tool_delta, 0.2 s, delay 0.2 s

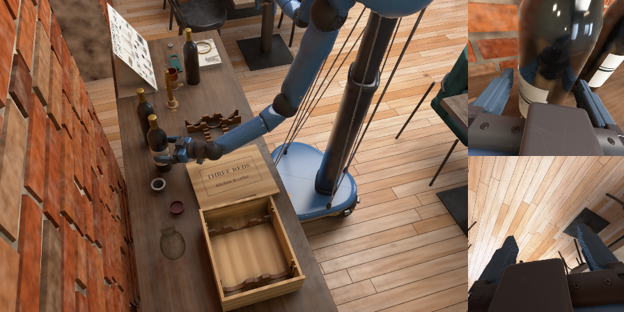R 174 1104 1856, 11 98 16, -84 1 54, 91. L -285 1147 919, -93 26 24, 25 1 97, 94. Base. Camera 1264, 0 79 61, 100 0 0

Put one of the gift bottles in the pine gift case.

R500500500 L500500500500500500460 B500500500
